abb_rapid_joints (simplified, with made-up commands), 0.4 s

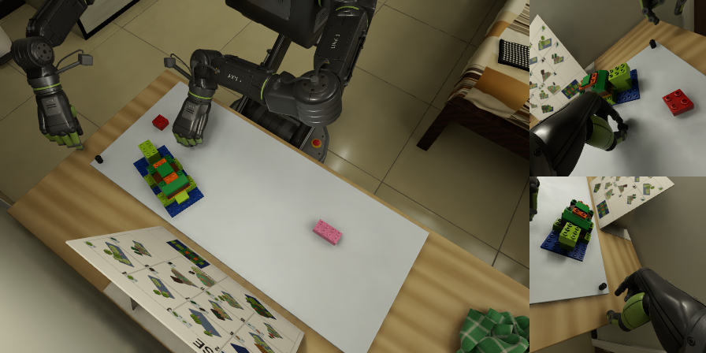R joints 80 33 -78 58 99 -58 -34, 644 -187 68, 1 0 -100, 61 79 0, 19, tips 15 23 124, 15 70 126, 6 44 74, -10 40 66, -22 39 60. L joints 89 19 -105 110 47 -85 105, 465 22 31, 0 1 -100, -99 -13 -1, 4, tips 15 -33 124, 17 -58 126, 7 -45 63, -10 -42 56, -22 -42 51. Torso joints 313. Base. Camera 808 480 877, -39 -25 -89, -58 81 3
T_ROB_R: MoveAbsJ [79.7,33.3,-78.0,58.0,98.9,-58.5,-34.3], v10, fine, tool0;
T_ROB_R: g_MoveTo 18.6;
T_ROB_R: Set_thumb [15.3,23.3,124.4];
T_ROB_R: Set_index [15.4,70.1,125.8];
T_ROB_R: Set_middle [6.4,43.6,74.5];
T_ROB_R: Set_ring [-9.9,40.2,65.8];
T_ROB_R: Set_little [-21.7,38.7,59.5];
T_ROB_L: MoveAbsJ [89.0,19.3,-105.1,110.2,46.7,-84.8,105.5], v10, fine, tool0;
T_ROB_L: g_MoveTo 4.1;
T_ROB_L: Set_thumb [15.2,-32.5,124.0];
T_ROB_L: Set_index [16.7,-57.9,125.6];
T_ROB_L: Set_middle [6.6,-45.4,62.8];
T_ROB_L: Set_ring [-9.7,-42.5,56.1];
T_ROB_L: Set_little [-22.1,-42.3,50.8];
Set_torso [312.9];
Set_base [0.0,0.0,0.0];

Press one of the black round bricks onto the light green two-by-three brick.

T_ROB_R: MoveAbsJ [80.0,30.4,-79.8,59.1,96.8,-56.3,-29.1], v100, fine, tool0;
T_ROB_R: g_MoveTo 18.4;
T_ROB_R: Set_thumb [15.2,23.4,124.3];
T_ROB_R: Set_index [15.3,70.1,125.8];
T_ROB_R: Set_middle [5.5,43.7,74.2];
T_ROB_R: Set_ring [-9.9,40.2,65.9];
T_ROB_R: Set_little [-21.4,38.7,59.6];
T_ROB_L: MoveAbsJ [94.7,20.4,-102.2,107.2,52.8,-78.0,92.7], v150, fine, tool0;
T_ROB_L: g_MoveTo 0.0;
T_ROB_L: Set_thumb [17.7,-46.5,119.9];
T_ROB_L: Set_index [18.6,-43.5,120.4];
T_ROB_L: Set_middle [6.6,-45.4,62.6];
T_ROB_L: Set_ring [-9.9,-41.9,56.7];
T_ROB_L: Set_little [-21.8,-42.4,50.7];
Set_torso [313.9];
